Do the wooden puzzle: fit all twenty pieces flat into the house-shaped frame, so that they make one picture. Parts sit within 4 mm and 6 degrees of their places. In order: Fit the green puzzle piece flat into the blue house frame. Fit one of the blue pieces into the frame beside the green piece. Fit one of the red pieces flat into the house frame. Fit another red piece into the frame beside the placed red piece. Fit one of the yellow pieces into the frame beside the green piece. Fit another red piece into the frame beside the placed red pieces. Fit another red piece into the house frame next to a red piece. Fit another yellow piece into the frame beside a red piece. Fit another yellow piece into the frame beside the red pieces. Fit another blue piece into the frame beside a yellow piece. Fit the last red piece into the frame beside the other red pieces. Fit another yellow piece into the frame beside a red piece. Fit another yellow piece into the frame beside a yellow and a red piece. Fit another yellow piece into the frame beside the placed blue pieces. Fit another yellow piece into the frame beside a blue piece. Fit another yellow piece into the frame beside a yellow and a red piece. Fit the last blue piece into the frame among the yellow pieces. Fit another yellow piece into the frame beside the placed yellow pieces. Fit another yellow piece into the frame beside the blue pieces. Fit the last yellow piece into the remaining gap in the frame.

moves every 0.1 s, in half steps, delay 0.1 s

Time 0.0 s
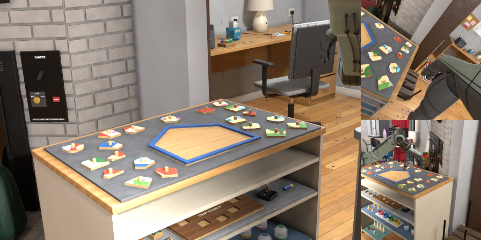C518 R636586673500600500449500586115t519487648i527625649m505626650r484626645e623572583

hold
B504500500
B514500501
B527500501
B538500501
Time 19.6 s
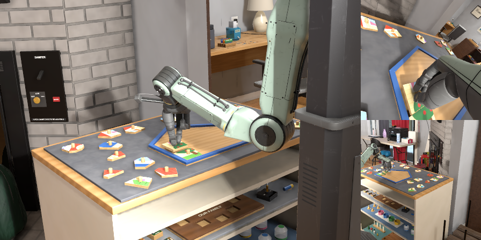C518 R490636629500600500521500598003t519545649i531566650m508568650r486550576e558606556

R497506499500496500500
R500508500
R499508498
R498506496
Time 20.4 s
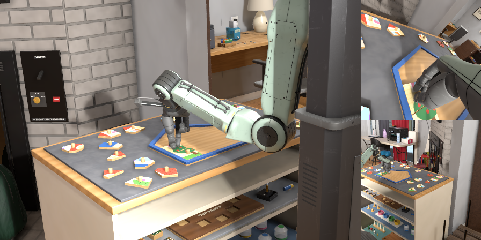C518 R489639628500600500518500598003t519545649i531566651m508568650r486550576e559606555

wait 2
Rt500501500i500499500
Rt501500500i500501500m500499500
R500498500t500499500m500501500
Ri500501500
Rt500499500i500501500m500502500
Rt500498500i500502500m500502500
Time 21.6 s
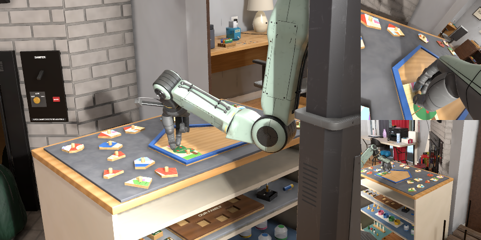C518 R489639628500600500518500598014t519540649i531572651m508574650r486549576e559606555

Rr500500502
Ri500499500
R500498500r500500501
R500492500
R500482500
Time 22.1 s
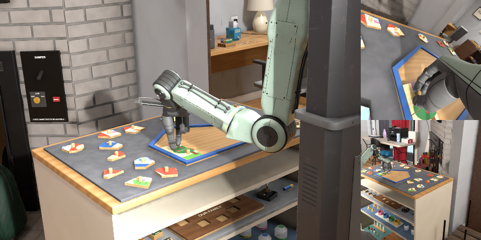C518 R489639628500600500518500598015t519539649i531573651m508573650r486549579e559606555

R500474500
R491472500t500498500i500502500m500502500
R477476497498502501500
R456484494498504501500
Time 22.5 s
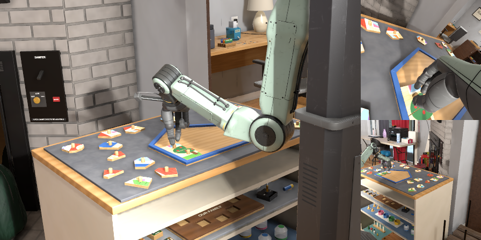C518 R489634628500600500518500598015t519539649i531573651m508574650r487548580e557606556

R432488491500504500500
R416492489500506500500
R407496489500506500500
R405502488500506500500
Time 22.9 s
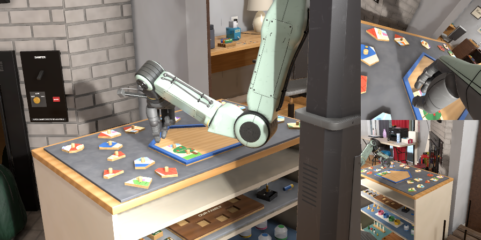C518 R475631626500600500522500598018t519537649i531575651m508575650r487548580e545603561

R402508487500506500500
R405512488500506500500
R414512488499506503500
R430512490499506503500
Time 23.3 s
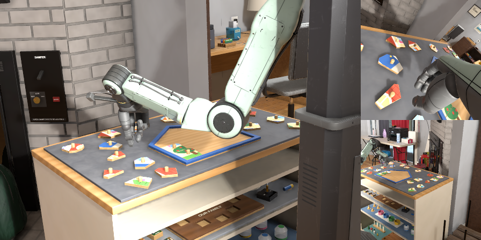C518 R454632623501600500527500596018t519537649i531575651m508575650r487548580e527597564

R451512493
R474510496
R490504498
R500500500501500502500
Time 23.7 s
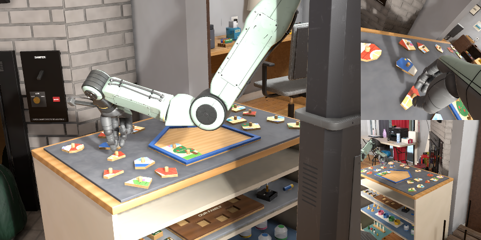C518 R442635622500600500530500595018t519537649i531575651m508575650r487548580e518592566

hold
hold
R500512500
R500524500t500504500i500496500m500498500
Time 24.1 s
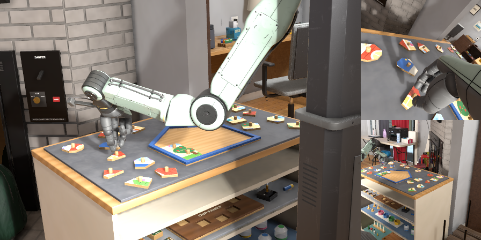C518 R442635622500600500530500595018t519537649i531575651m508575650r487548580e518592566

R502524499t500507500i500492500m500495500
R500516500t500507499i500492499m500495500
R500510500t500507500i500492499m500494500
Rt500506500i500494500m500494500
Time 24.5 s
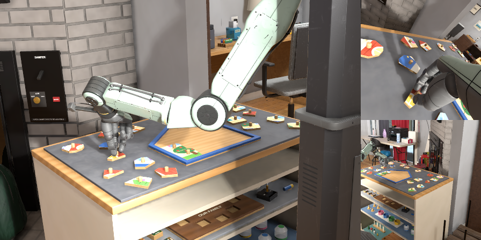C518 R442640622500600500530500595007t519543649i531568651m508571650r487548580e518592565

Rt500499500i500499500m500494500
Rt500503499i499498499m500499499
Rt500504498r500500498
Rr500500497
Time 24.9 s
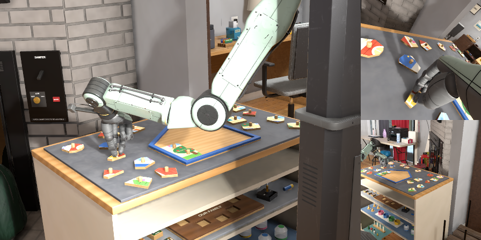C518 R442640622500600500530500595003t519544649i531565650m509567651r487548580e518592565

R500496500r500500497
R500490500r500501498
R500482500
R503476501
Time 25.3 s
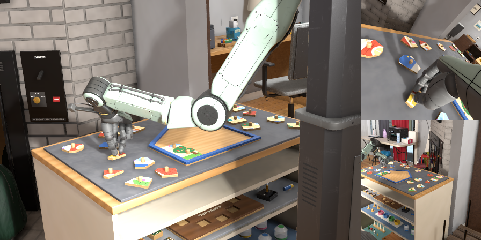C518 R442639622500600500530500595002t519545649i531565650m509569650r487549577e518592565

R509474509500494500500
R519474522500488500500
R531476536500482500500
R541478548500476500500
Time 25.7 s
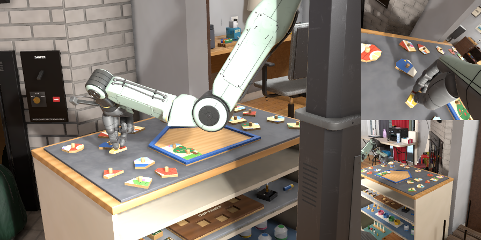C518 R444634624500600500525500597002t519545649i531565650m509569650r487549576e520593566

R550488552500470500500
R554494557500468500500
R555498561500466500500
R554500562502466499500
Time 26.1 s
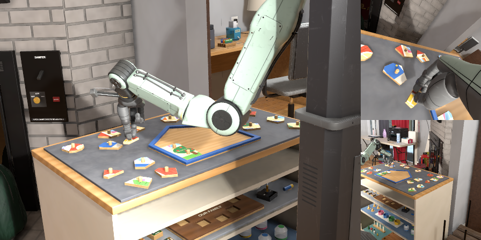C518 R454631635500600499504501600002t519545649i531565650m509569650r487549576e531598568

R553500560502468499500
R553500560501468502500
R553500560501466502500
R555500559500466500500
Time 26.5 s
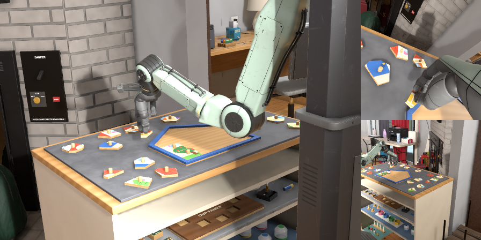C518 R466631649500600499478500598002t519545649i531565650m509569650r487549576e541601571

R555500561502468499500
R555500561502468499500
R555500559500468500500
R553500560501468502500
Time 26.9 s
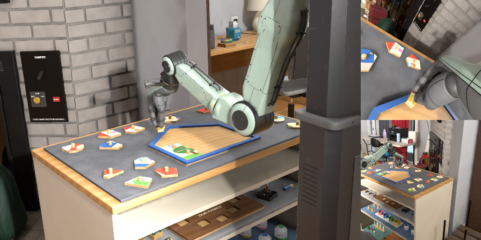C518 R478631663500600500454500589002t519545649i531565650m509569650r487549576e547601575

R548504553501470502500
R540506546500474500500
R530512533502482499500
R521518523502488499500
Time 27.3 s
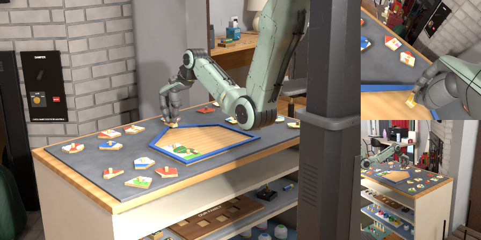C518 R488632674499600499435500576002t519545649i531565650m509569650r487549576e550599582

R512522512500492500500
R505520506
R503512503
hold
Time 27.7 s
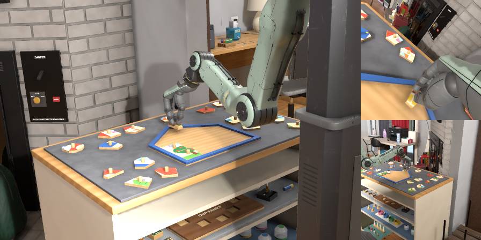C518 R491636678499600500430500571002t519545649i531565650m509569650r487549576e552599584

hold
R498500496502502499500
R498500496502504499500
R498502496499504498500
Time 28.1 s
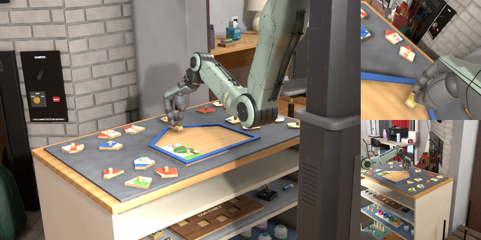C518 R491636678500600500430500572002t519545649i531565650m509569650r487549576e552599584

R499504498
R500506500
R500508500
R498508501
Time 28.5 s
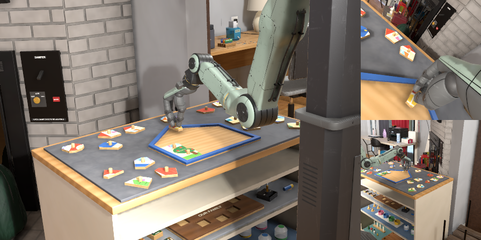C518 R491637678500600500432500573002t519545649i531565650m509569650r487549576e552599583

R497506503
R499506503
R500506500
hold
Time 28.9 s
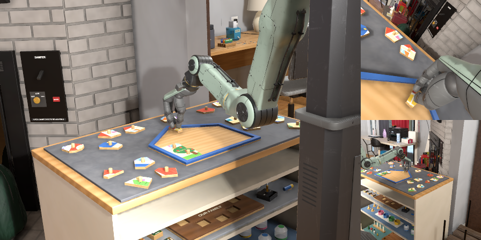C518 R491639678500600500432500573002t519545649i531565650m509569650r487549576e551599584

hold
Rt501502499r500500499
Rt500501500i500499500r500500499
R500498500t500499500i500501500m500501500r500500501
Rr500500501
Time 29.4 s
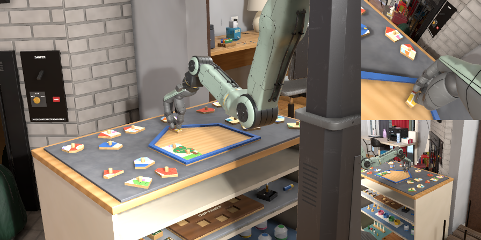C518 R491639678500600500432500573003t519544649i531565651m509568650r487549575e552599583

Rt500499500i500501500m500502500
Rt500499500i500502500
Rt500497500i500504500m500504500
Rt500495500i500507500m500505500r500500501
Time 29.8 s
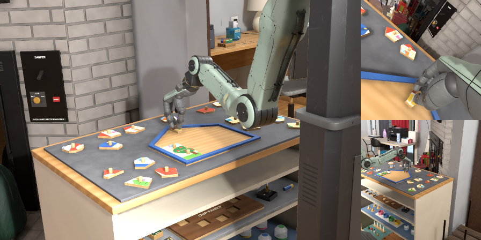C518 R491639678500600500432500573006t519543649i531567650m509570650r487549576e552599583

Rt500496500m500503500r500499502
Rm499500500r500499503
Rt501500500m500499500
R500494500m500499500
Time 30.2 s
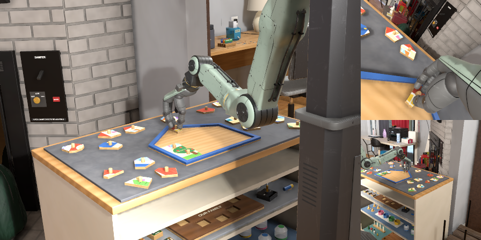C518 R491639678500600500432500573015t519539649i531573650m508574650r487548579e552599583

R500488500
R500478500
R503472501t500499500m500501500
R515474509500506500500t500498500i500502500m500502500
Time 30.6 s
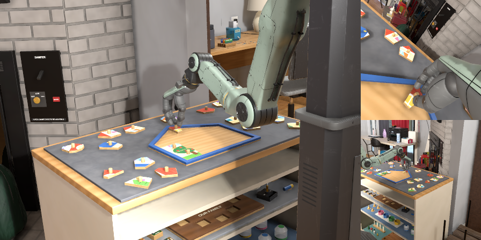C518 R491635678500600500432500573015t520539649i531573650m508573650r487548579e551599584

R530480519500510500500
R552486529500516500500
R570490539500522500500
R581494545500528500500
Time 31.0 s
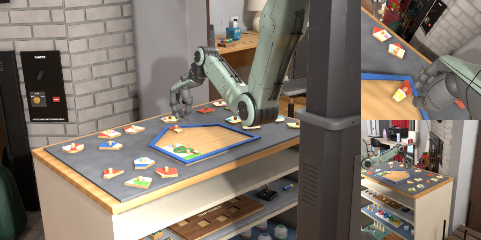C518 R500631683500600500439500579019t519538649i531575650m508575650r487548579e553599585

R587496549500530500500
R590498550500530500500
R591500552500530500500
R591500552501530497500
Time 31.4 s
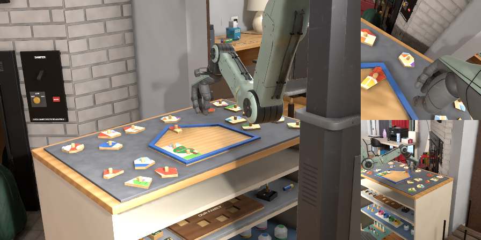C518 R519631694499600500459500591019t519537649i531575651m508575650r487548579e557598588

R592500549501528497500
R590500550502528499500
R591502552502530499500
R590506550499530498500
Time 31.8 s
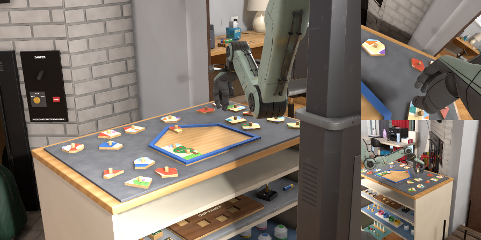C518 R539631705499600500480500598019t519537649i531575651m508575650r487548579e561596594

R590512550499530498500
R584514546502528499500
R573512540502524499500
R553512531501518497500
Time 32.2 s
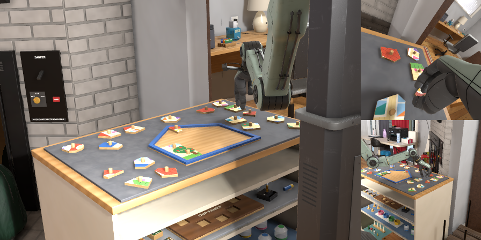C518 R559633716499600499502501600019t519537649i531575651m508575650r487548579e566593601

R535514519501512497500
R515508509
R503502501502502499500
hold
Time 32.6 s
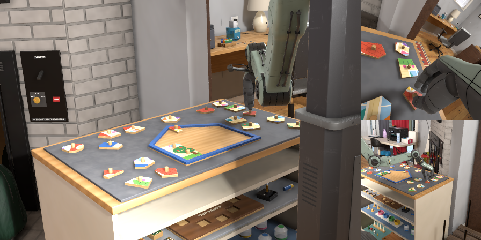C518 R565635720500600500509500600019t519537649i531575651m508575650r487548579e568590605

hold
hold
hold
R500512500
R500522500t500503500i500496500m500498500
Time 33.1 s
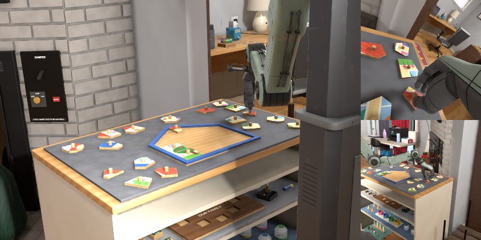C518 R565635720500600500510500600019t519537649i531575651m508575650r487548579e567591604

R500522500t500506500i500493500m500495500
R500516500i500493500m500495500
R500510500t500505500i500492499m500494500
R500504500t500505500i500493499m500494500
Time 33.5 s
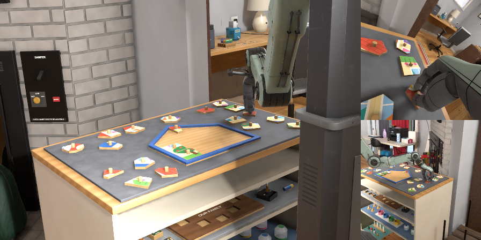C518 R565640720500600500510500600009t519542649i531569651m508571650r487548579e568591604

Rt500505500i499494500m500494500
Rt500502499i499499500m500499499
Rt500503498r500500499
Rr500500497
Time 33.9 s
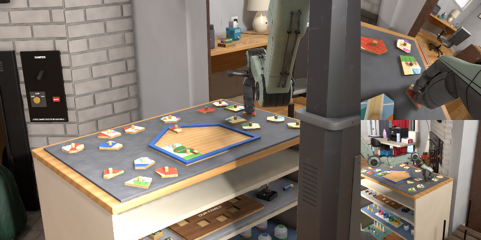C518 R565640720500600500510500600002t519544650i531564651m509567651r487548579e568591604

R500496500m500499499
R500492500i500499499
R500482500
R498474501500498500500
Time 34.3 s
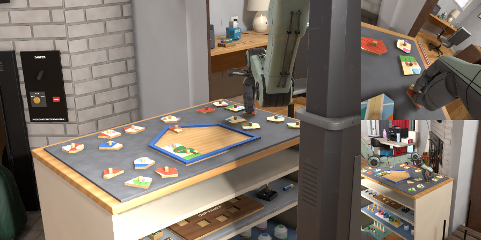C518 R565640720500600500510500600003t519545648i531565650m508568650r487548577e568591604

R492472497500494500500
R485474491500488500500t500502500r500501499
R475476483500480500500
R467480480500474500500
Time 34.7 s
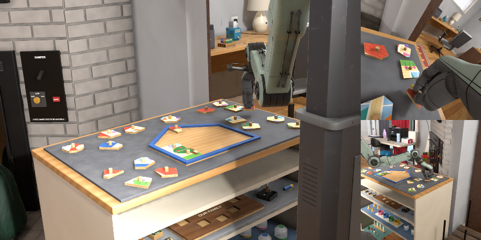C518 R564634719500600500505500600003t519545648i531565650m508568650r487549576e567591604

R463486475498468501500
R460494474498466501500
R457498473500466500500
R457500471500464500500
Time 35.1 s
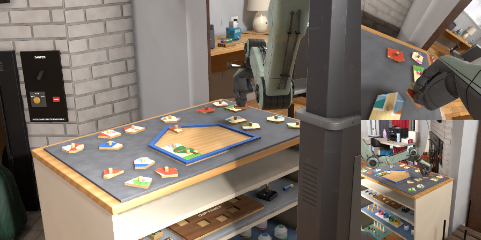C518 R556631714500600500482500598003t519545649i531565650m508568650r487549576e567593601

R457500473498464501500
R457500473498466501500
R457500473498466501500
R457500473498464501500
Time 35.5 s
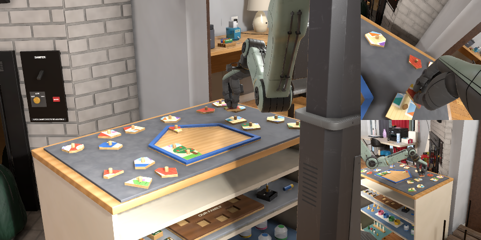C518 R546631708501600500456500590003t519545649i531565650m508568650r487549576e566594599

R457500473499464503500
R457500473499466503500
R457500473500466500500
R457500473500464500500
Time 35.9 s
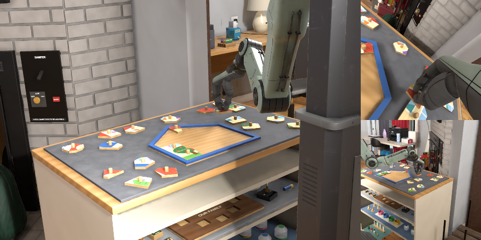C518 R536631701500600500433500575003t519545649i531565650m508568650r487549576e565594599

R457500473498464501500
R457500473498466501500
R458500475498466501500
R457500473498466501500
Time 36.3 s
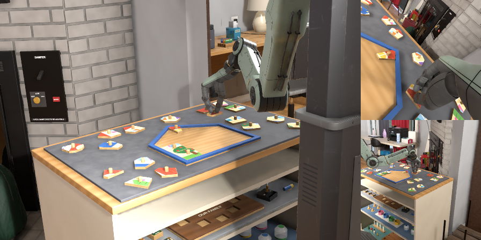C518 R527631695501600500416500554003t519545649i531565650m508568650r487549576e563593600

R456498474501464502500
R457500473500464500500
R457500473498466501500
R457500473498466501500
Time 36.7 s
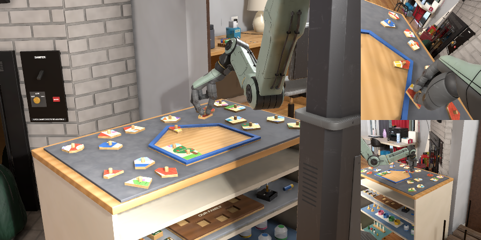C518 R517631689501600500404500529003t519545649i531565650m508568650r487549576e560592602

R458500475500466500500
R457500473498466501500
R461502476498468501500
R467506480500474500500
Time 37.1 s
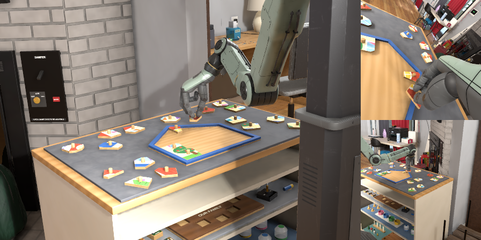C518 R508631683500600500400500503003t519545649i531565650m508568650r487549576e556589605

R477512484500480500500
R484518489498486501500
R491520495498492501500
R495520498
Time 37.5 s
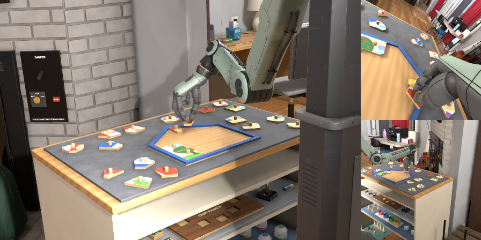C518 R502633679500600500401500486003t519545649i531565650m508568650r487549576e553588607

R497512499
hold
hold
R502502499
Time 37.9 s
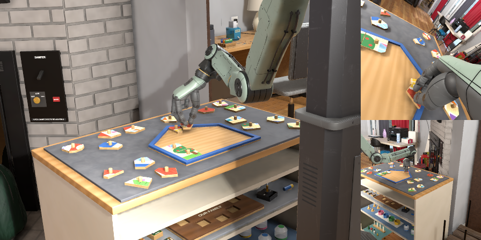C518 R501636679500600500401500485003t519545649i531565650m508568650r487549576e553588607

R502506499
R502508499
R500508500
R499508503
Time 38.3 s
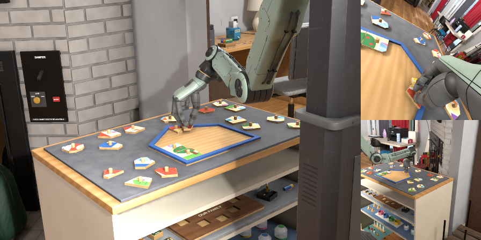C518 R502638679500600499401500485003t519545649i531565650m508568650r487549576e553588606

R497506503
R496506502
R498504501503500501500
R500502500
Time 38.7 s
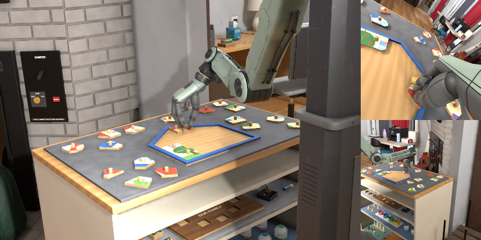C518 R501639680500600500401500485003t519545649i531565650m508568650r487549576e553588607

hold
hold
Rt500501500i500499500m500499500
R500500500t500499500i500499500m500499500
Ri500501500m500501500
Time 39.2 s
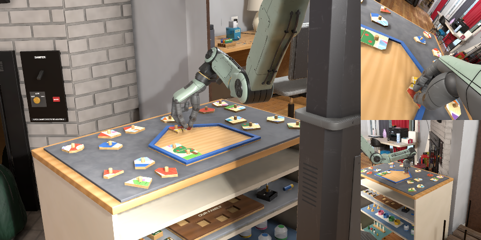C518 R501639680500600501401500485003t519545649i531565650m509568650r487549576e553588606

Rt500499500
Rt500499500i500502500m500502500
Rt500498500i500502500m500502500
Rt500495500i500505500m500505500
Rt500496500i500505500
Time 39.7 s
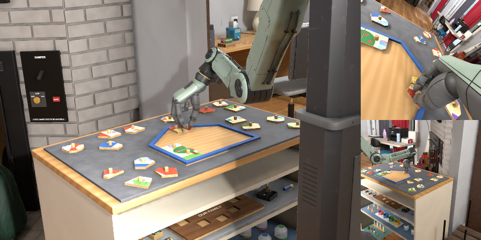C518 R501639680500600501401500485007t519542649i531567650m509571650r487549576e553588606

Ri500505500m500502500r500500501
Rr500500502
R500496500
R500490500r500499502
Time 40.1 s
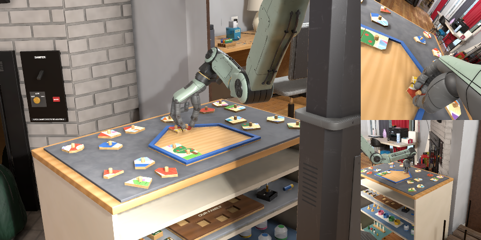C518 R501639680500600501401500485015t519539649i531573650m509573650r487549577e553588606

R500482500
R500474500r500499502
R509472500500504500500t500498500i500502500m500502500
R523478498498508501500r500500501
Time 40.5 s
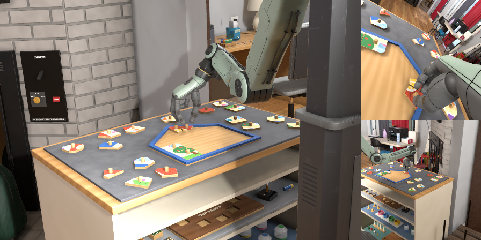C518 R501635680500600501401500485015t519539649i531573650m509573650r487548579e553588606

R545484498498516501500
R567488499500524500500
R582492498499528498500
R592494496499532498500
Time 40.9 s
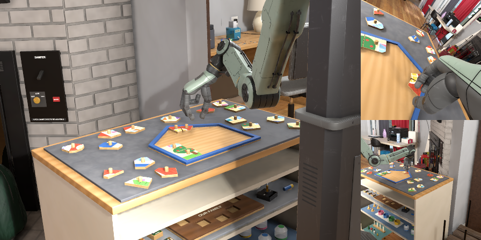C518 R513631679500600500400500500019t519537649i531575650m509575650r487548580e558591603

R597498496500534500500
R597500496500534500500
R598500498499534498500
R600500497499534498500
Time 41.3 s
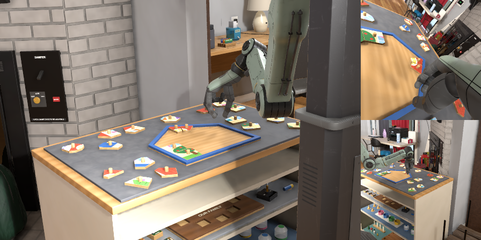C518 R535631679499600500403499526019t519537649i531575650m509575650r487548580e566596594

R599500496499534498500
R597500496499534498500
R598502498499534498500
R598502498500536500500
